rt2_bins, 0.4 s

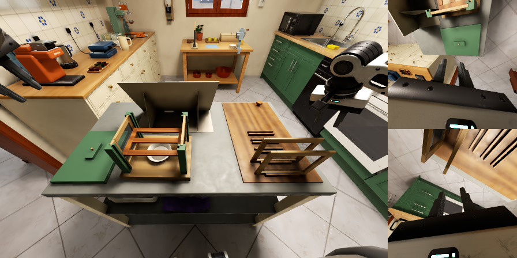R 403 -488 214, -2 -40 -92, 80 55 -25, 36. L 407 331 368, 36 11 -93, -85 45 -27, 28. Base. Head -5 46. Camera 121 -8 507, 70 -7 -71, -9 -100 0

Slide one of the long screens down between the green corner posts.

0 101 139 125 189 130 58 171 128 128 128 128 128 128 190 128 128 128 128 128
